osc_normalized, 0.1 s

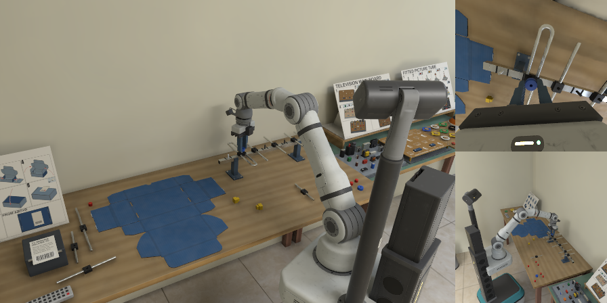R 665 -194 138, 0 1 -100, 5 -100 -1, 25. Base. Camera -329 1009 1003, 58 -65 -49, -74 -68 2

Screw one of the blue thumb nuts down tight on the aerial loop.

[0.001, -0.001, -0.010, 0.000, 0.000, 0.000, 0.75, 0.000, 0.000, 0.000]
